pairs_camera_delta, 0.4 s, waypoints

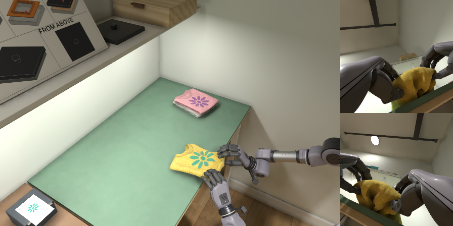R 227 203 1208, -100 6 4, -8 -79 -61, 16, tips 16 33 123, 22 63 125, 5 66 124, -12 63 122, -32 64 109. L 172 260 1134, -45 -48 75, 3 84 55, 20, tips 15 -28 124, 22 -63 125, 5 -63 125, -12 -64 122, -32 -64 109. Base. Camera 938, 1 -79 -61

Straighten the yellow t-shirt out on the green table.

R: position x=+1 y=+4 z=+2 rotation rx=+0.0 ry=+0.0 rz=-0.1 grip=-16 thumb thumb_x=+2 thumb_y=+25 thumb_z=-9 index index_x=-1 index_y=-14 index_z=-5 middle middle_x=+0 middle_y=-9 middle_z=-2 ring ring_x=+0 ring_y=-4 ring_z=+0 little little_x=+1 little_y=-5 little_z=+0 | L: position x=+0 y=+4 z=+2 grip=-20 thumb thumb_x=+2 thumb_y=-22 thumb_z=-7 index index_x=-1 index_y=+13 index_z=-4 middle middle_x=+0 middle_y=+8 middle_z=-2 ring ring_x=+1 ring_y=+8 ring_z=+0 little little_x=+1 little_y=+8 little_z=+0 | base forward=+0 left=+0 turn_left=+0.0
